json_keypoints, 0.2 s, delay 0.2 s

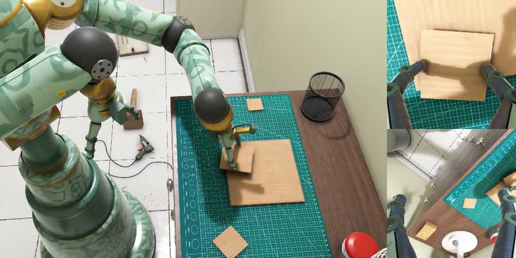R 357 33 266, 0 0 -100, 0 100 0, 83, tips 0 -50 96, 0 49 97. L 455 260 35, 31 20 -93, 53 -85 0, 54, tips 0 35 97, 0 -30 97. Camera 678 -136 763, -38 43 -82, 75 66 0
{"right": {"points": [356.8, 33.6, 385.6, 356.6, -18.3, 265.7, 356.5, 84.9, 265.5], "thumb": [0.0, -49.5, 96.5], "index": [0.0, 49.0, 96.9]}, "left": {"points": [417.0, 235.7, 146.8, 474.4, 228.1, 35.3, 434.8, 291.1, 35.4], "thumb": [0.0, 35.3, 96.7], "index": [0.0, -30.0, 96.8]}}

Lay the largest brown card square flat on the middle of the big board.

{"right": {"points": [356.5, 33.3, 385.7, 356.5, -18.5, 265.8, 356.4, 84.7, 265.7]}, "left": {"points": [417.7, 236.1, 158.0, 471.2, 234.7, 46.5, 439.3, 285.2, 46.6], "thumb": [0.0, 29.5, 96.7], "index": [0.0, -21.8, 96.2]}}
